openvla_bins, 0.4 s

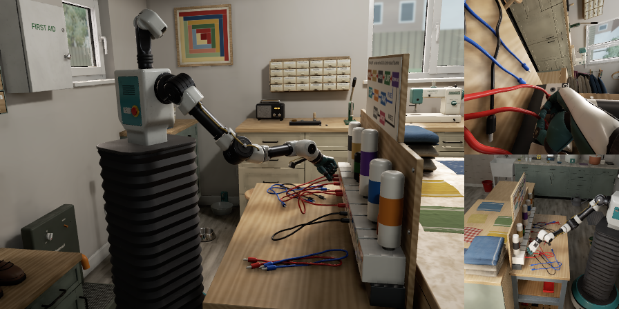R 457 118 1750, 59 81 -4, 36 -21 91, 0, tips 19 37 106, 20 49 107, 7 45 63, -10 43 56, -22 42 51. Base. Camera 593, -4 -97 -22

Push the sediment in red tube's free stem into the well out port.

126 123 128 128 128 128 43 125 102 141 123 156 140 128 128 135 128 126 134 129 127 133 128 128 128
